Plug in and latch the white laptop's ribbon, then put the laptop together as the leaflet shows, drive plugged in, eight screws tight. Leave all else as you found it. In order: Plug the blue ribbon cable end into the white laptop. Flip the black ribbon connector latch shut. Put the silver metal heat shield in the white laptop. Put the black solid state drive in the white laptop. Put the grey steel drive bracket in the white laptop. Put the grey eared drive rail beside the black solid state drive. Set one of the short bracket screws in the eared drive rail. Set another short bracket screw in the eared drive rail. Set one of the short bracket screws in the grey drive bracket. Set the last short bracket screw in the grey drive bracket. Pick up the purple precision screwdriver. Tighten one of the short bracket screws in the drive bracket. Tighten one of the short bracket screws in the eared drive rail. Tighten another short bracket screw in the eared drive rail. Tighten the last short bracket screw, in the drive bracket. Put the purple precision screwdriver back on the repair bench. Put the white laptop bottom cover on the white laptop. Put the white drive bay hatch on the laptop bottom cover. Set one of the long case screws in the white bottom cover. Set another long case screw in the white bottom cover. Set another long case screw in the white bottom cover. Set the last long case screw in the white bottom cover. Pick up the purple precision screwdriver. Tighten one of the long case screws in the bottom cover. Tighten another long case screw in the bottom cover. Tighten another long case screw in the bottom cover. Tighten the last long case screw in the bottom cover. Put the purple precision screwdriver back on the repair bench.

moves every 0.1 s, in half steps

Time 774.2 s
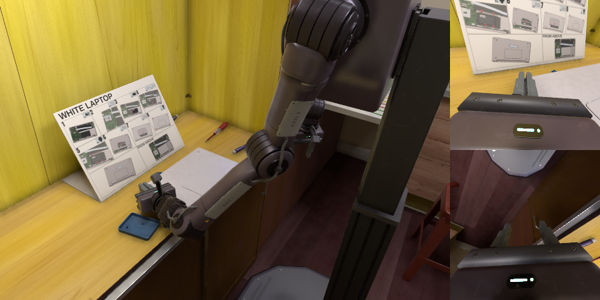C532 R579674518497599517402500482060e637573557 L445677471444523580582500558003e534607417

L502500500
hold
L502500498
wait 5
L500498498500500500510
L500498498500500500505
hold
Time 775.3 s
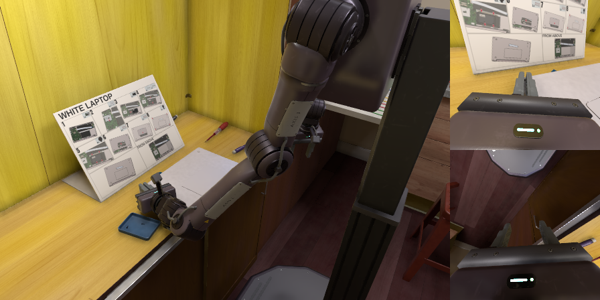C532 R579674518497599517402500482060e637573557 L445678471444523580582500558003e533607417

hold
hold
hold
L502500500
hold
hold
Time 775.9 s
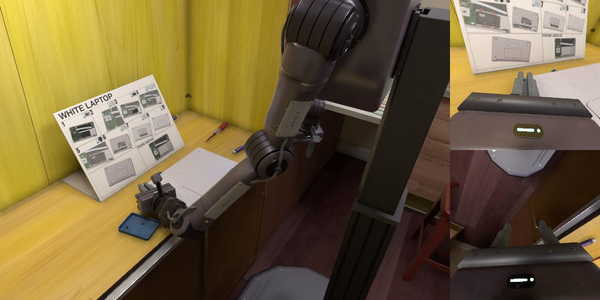C532 R579674518497599517402500482060e637573557 L445678471444523580582500558007e533607417

hold
L505488493
L509478486
L509476486
L508482488
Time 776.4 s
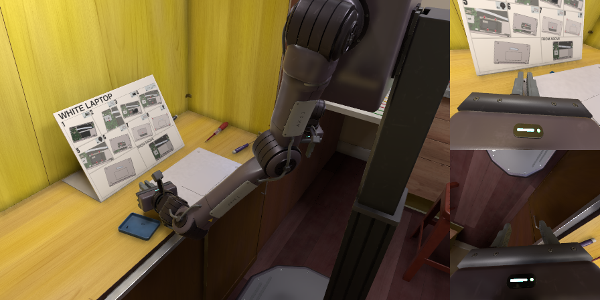C532 R579674518497599517402500482060e637573557 L446674469444523580582500558007e538608419

L502490491
L501496496
hold
hold
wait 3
L500488498493502506500
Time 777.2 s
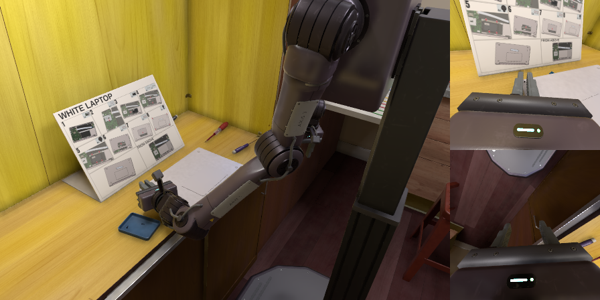C532 R579674518497599517402500482060e637573557 L446673469444523580582500558007e539608419

L501480494483506514500
L501482485464514530500
L502490479446522546500
L501496475436528555500
L500500473432532557500
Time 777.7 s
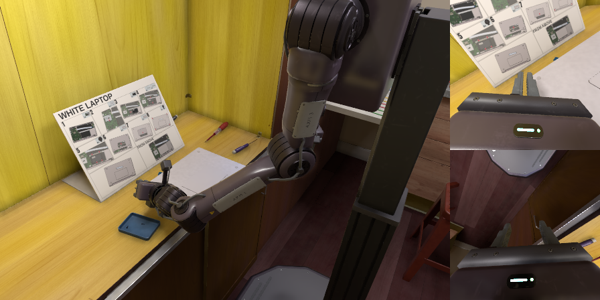C532 R579674518497599517402500482060e637573557 L446670465447536577581546535007e547608417

L501502475432538557500
L501502477432542557500
L501502477432546555500
L502504479436550553500
L502504479437554550500
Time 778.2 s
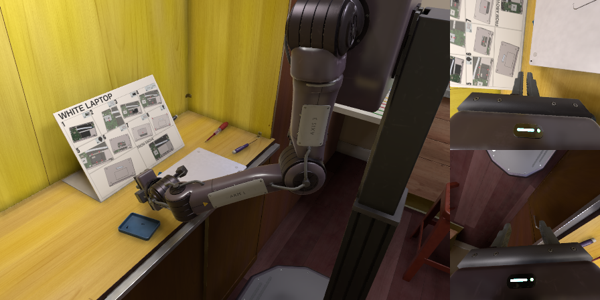C532 R579674518497599517402500482060e637573557 L446671459452555568543582464007e550609404

L502504479437556548500
L502504479438558546500
L504502479440562545500
L504504479444566543500
L502504479445570538500
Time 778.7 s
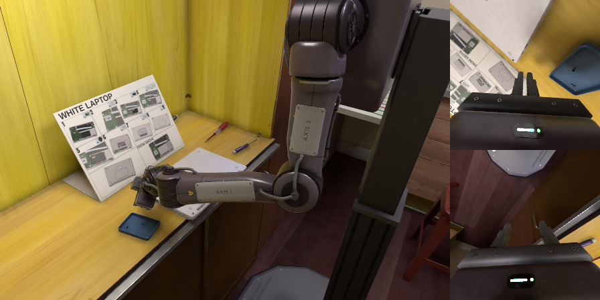C532 R579674518497599517402500482060e637573557 L447672454459571558481555419007e544607387

L502502479444572536500
L502502479448574534500
L504502479451578531500
L506504478451580529500
L504502479454580526500
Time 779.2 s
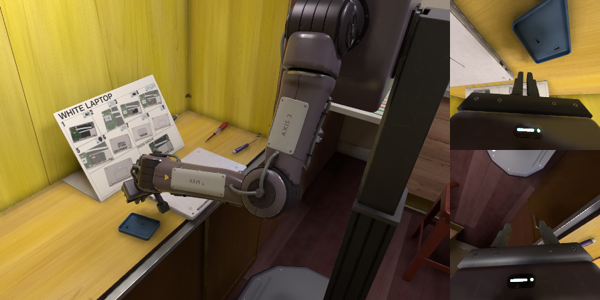C532 R579674518497599517402500482060e637573557 L447674448471586542414495449007e528599373

L504502479456584522500
L504502479459586517500
L504502479460588515500
L503504477462588514500
L503504477465590509500
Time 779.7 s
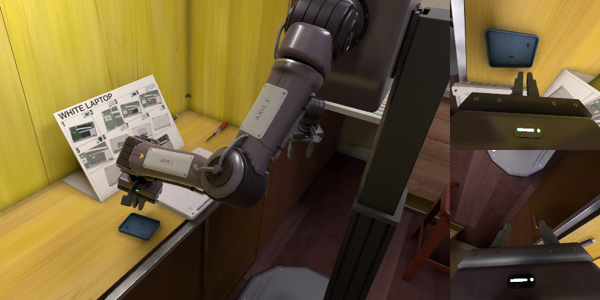C532 R579674518497599517402500482060e637573557 L448675443482595527407475526007e510590371

L505504476468590505500
L505504476470592502500
L505508476473592500500
L504510479477588497500
L504514483481576496500
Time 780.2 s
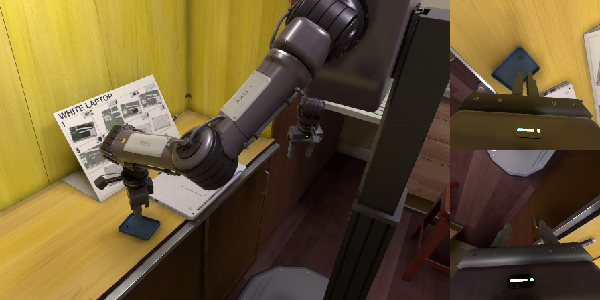C532 R579674518497599517402500482060e637573558 L448677436495600507470492595007e498584377

L504514491485562495500
L503514495491542496500
L502512500495522497500
L504508499498510498500
hold
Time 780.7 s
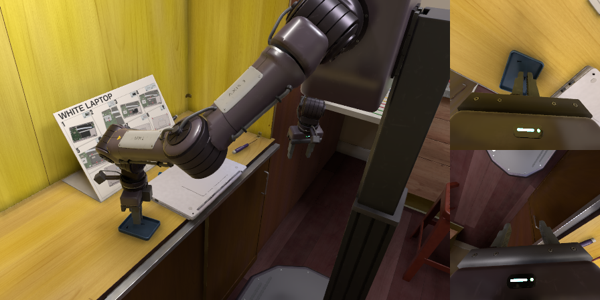C532 R579674518497599517402500482060e637573558 L449681435500600500504500600007e494583382

hold
hold
hold
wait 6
L502506500
L502512500500498500500
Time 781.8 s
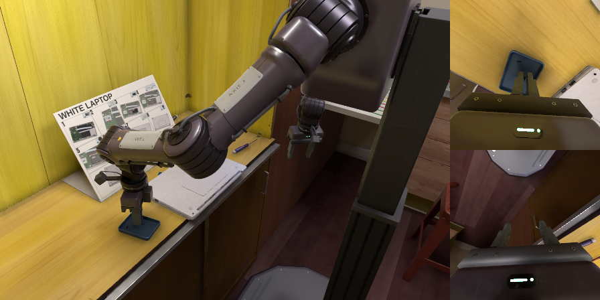C532 R579674518497599517402500482060e637573557 L449682435500600500504500600007e494583383

L502512500
L502510500
hold
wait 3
L502498500500500500497
hold
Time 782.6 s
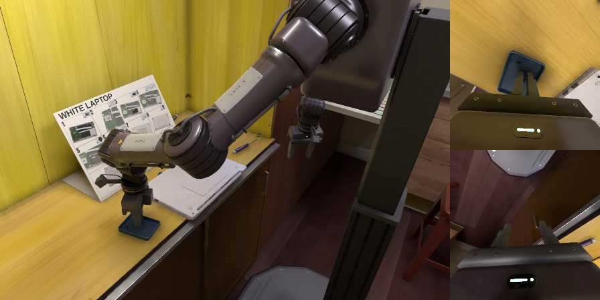C532 R579674518497599517402500482060e637573557 L449684435500600500504500600007e495584383

hold
hold
hold
hold
hold
L502490500
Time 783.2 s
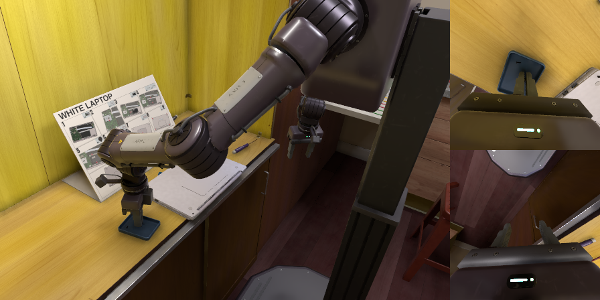C532 R579674518497599517402500482060e637573557 L449684435500600500504500600003e494584384

L500480498
L495474495
L491474494e499498496
L490480492
L492488493
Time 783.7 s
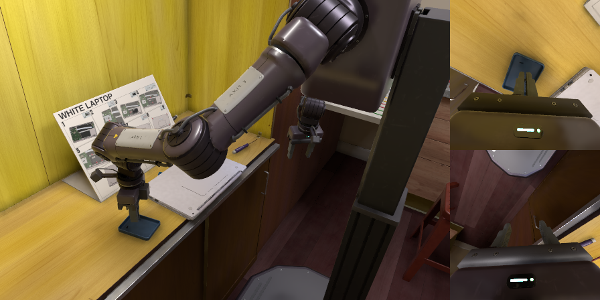C532 R579674518497599517402500482060e637573558 L447678433500600500504500600003e494583382

L495492497
hold
hold
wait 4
L504488507502502500500
L507478523504506501500
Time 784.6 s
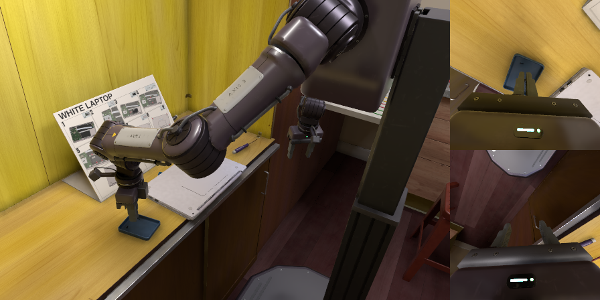C532 R579674518497599517402500482060e637573558 L446678433500600500504500600003e494582382

L513478552511514502500
L521486579519522502500
L525492597526532505500
L529496606530538508500
L528496604535542511500
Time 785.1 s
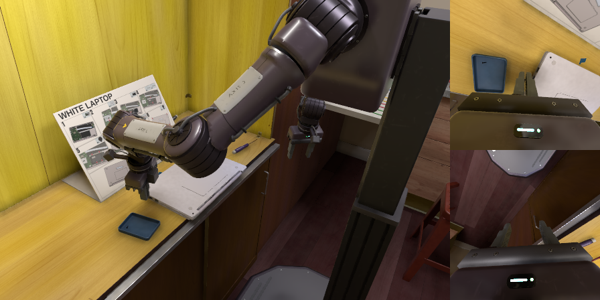C532 R579674518497599517402500482060e637573558 L452674456499598519528482594003e494584384

L525494599535542513500
L522494595536542517500
L524494591537540521500
L523494587536540523500
L523492587536538525500
